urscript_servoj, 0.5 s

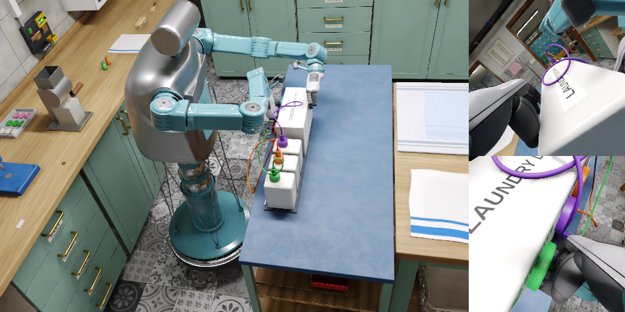R joints 86 -2 -96 95 62 -94 -152, 435 81 920, 44 48 -76, -10 -81 -57, 1, tips 14 36 104, 18 61 108, 6 45 63. L joints 73 19 -55 64 105 -71 -59, 557 15 1008, -2 -34 -94, 2 94 -34, 14, tips 15 -27 106, 17 -68 107, 6 -44 74. Torso joints 314. Base. Camera 603 -1394 2158, -20 69 -69, 98 13 -15
servoj([1.4964, -0.0342, -1.6762, 1.6582, 1.0907, -1.6370, -2.6526]) # right
rq_move(251) # right
set_thumb([0.014, 0.036, 0.104]) # right
set_index([0.018, 0.061, 0.108]) # right
set_middle([0.006, 0.045, 0.063]) # right
servoj([1.2795, 0.3275, -0.9535, 1.1206, 1.8388, -1.2435, -1.0332]) # left
rq_move(218) # left
set_thumb([0.015, -0.027, 0.106]) # left
set_index([0.017, -0.068, 0.107]) # left
set_middle([0.006, -0.044, 0.074]) # left
set_torso([0.314])
set_base([0.000, 0.000, 0.0000])

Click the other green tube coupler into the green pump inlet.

servoj([1.4974, -0.0355, -1.6763, 1.6613, 1.0841, -1.6436, -2.6493]) # right
rq_move(255) # right
set_thumb([0.020, 0.057, 0.091]) # right
set_index([0.023, 0.036, 0.091]) # right
servoj([1.2662, 0.3408, -0.9507, 1.1483, 1.8246, -1.2132, -1.0180]) # left
rq_move(216) # left
set_thumb([0.023, -0.026, 0.107]) # left
set_base([0.000, 0.000, 0.0002])
